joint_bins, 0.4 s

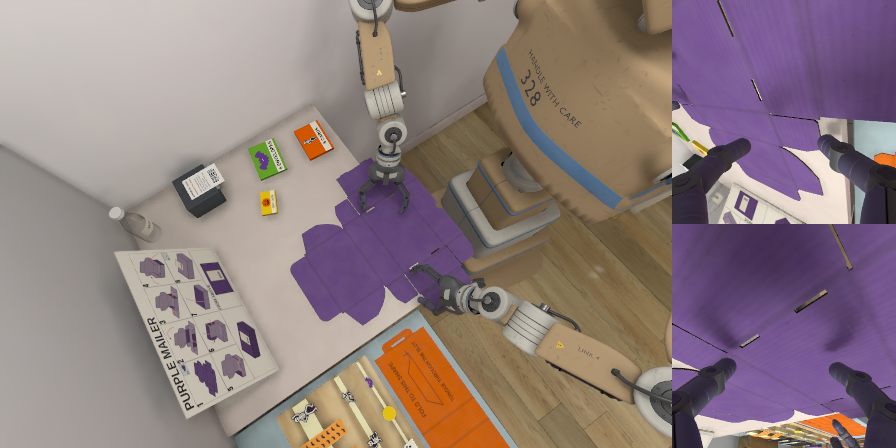R joints 85 23 -122 102 -27 -19 10, 399 -71 35, 25 43 -87, -85 52 1, 85, tips 0 -52 146, 0 49 147. L joints 75 48 -112 109 -18 -19 44, 413 163 47, 38 -50 -78, 8 86 -51, 60, tips 0 39 146, 0 -38 146. Torso joints 505. Base. Camera 603 254 971, -7 -34 -94, -92 39 -7

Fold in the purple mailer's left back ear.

125 125 123 120 138 146 91 166 128 129 128 128 132 128 105 142 140 110 160 166 147 122 128 128 128 128 128 128 128 128 128 128
